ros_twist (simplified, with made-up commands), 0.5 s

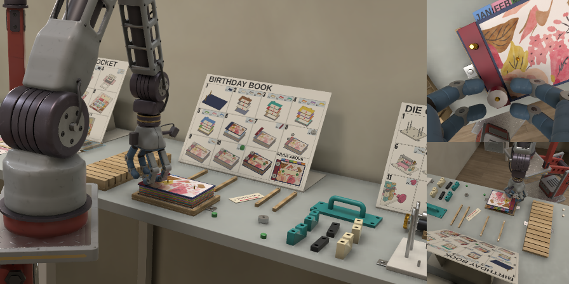R 510 320 48, 1 0 -100, 48 -88 0, 30, tips 19 -23 131, 18 23 131, -18 23 131, -18 -23 130. Base. Camera 376 -1099 557, 20 94 -27, 98 -19 6

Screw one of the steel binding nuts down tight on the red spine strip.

twist: {linear: {x: 0.000, y: 0.000, z: 0.003}, angular: {x: 0.00, y: 0.00, z: 2.08}}
gripper: {position: 0.031}
thumb: {thumb_x: 0.000, thumb_y: 0.000, thumb_z: 0.000}
index: {index_x: 0.000, index_y: 0.000, index_z: 0.000}
middle: {middle_x: 0.000, middle_y: 0.000, middle_z: 0.000}
ring: {ring_x: 0.000, ring_y: 0.000, ring_z: 0.000}
cmd_vel: {linear: {x: 0.000, y: 0.000}, angular: {z: 0.000}}
